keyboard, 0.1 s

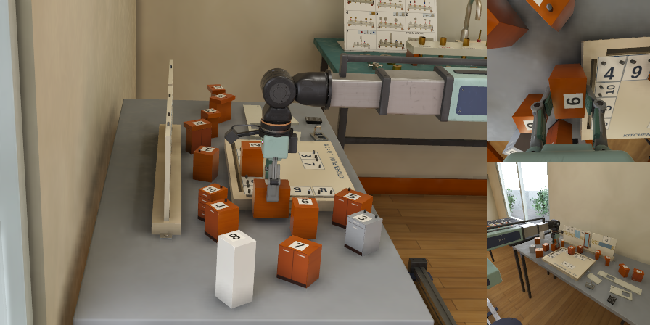R 94 680 1570, 0 100 0, -5 0 100, 49. Camera 717, 2 37 93, 100 -5 0

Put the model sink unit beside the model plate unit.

> a1 r17 w5 e2 x10
